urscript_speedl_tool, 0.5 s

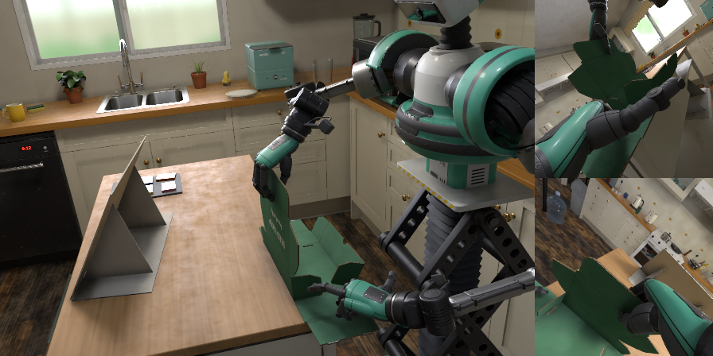R -15 449 960, -2 100 -2, -92 -2 -39, 0, tips 16 47 122, 21 60 124, 3 57 124, -12 56 120, -28 59 110. L 115 657 792, -42 82 38, 67 57 -48, 0, tips 122 -26 43, 21 -42 64, 6 -40 64, -17 -131 107, -24 -37 54. Base. Camera 1516, -3 39 92, 100 8 0

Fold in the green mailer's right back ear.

speedl(in_tool([0.000, 0.000, 0.000, 0.00, 0.00, 0.00]), a=5) # right
rq_move(255) # right
set_thumb([0.000, 0.000, 0.000]) # right
set_index([0.000, 0.000, 0.000]) # right
set_middle([0.000, 0.000, 0.000]) # right
set_ring([-0.002, 0.003, 0.000]) # right
set_little([0.000, 0.000, 0.000]) # right
speedl(in_tool([-0.005, -0.063, 0.059, 0.00, 0.00, -0.01]), a=5) # left
rq_move(255) # left
set_thumb([0.000, 0.000, 0.000]) # left
set_index([0.000, 0.000, 0.000]) # left
set_middle([0.000, 0.000, 0.000]) # left
set_ring([0.000, -0.006, -0.004]) # left
set_little([0.000, 0.000, 0.000]) # left
set_base([0.000, 0.000, 0.000])
